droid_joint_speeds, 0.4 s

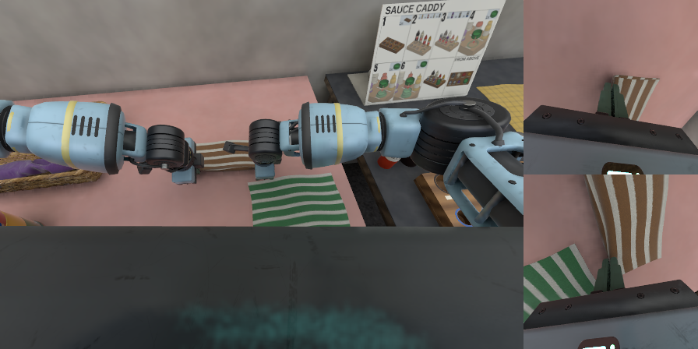R joints 96 13 -102 95 56 -74 -5, 483 -1 822, 30 3 -95, 95 7 30, 2. L joints 110 40 -120 114 -125 61 2, 471 199 823, 32 3 -95, 95 8 32, 2. Torso joints 454. Base. Head 0 60. Camera 152 0 1352, 50 0 -87, 0 -100 0

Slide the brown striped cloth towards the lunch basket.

[0.00, 0.00, 0.00, 0.00, 0.00, 0.00, 0.00, 0.86, 0.00, 0.00, 0.00, 0.00, 0.00, 0.00, 0.00, 0.85, 0.000, 0.000, 0.000, 0.000, 0.00, 0.00]
